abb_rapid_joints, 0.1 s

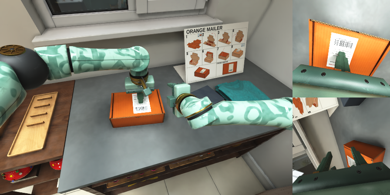R joints 84 39 -96 124 34 -86 23, 553 -87 904, 83 21 -51, -50 -11 -86, 60. L joints 100 12 -104 75 120 -91 99, 555 41 851, 0 -1 -100, -16 99 -1, 0. Torso joints 257. Base. Head 2 48. Camera 179 3 1290, 67 2 -74, 3 -100 0
T_ROB_R: MoveAbsJ [83.8,38.6,-96.4,123.8,34.3,-85.9,22.6], vmax, fine, tool0;
T_ROB_R: g_MoveTo 59.7;
T_ROB_L: MoveAbsJ [100.5,12.0,-103.6,74.9,120.2,-90.9,98.8], vmax, fine, tool0;
T_ROB_L: g_MoveTo 0.0;
Set_torso [257.2];
Set_base [0.0,0.0,0.0];
Set_head [2.0,48.1];

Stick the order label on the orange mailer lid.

T_ROB_R: MoveAbsJ [91.9,42.2,-95.0,118.3,51.5,-74.9,9.1], vmax, fine, tool0;
T_ROB_R: g_MoveTo 65.3;
T_ROB_L: MoveAbsJ [99.6,11.9,-103.7,74.5,119.6,-90.4,98.4], vmax, fine, tool0;
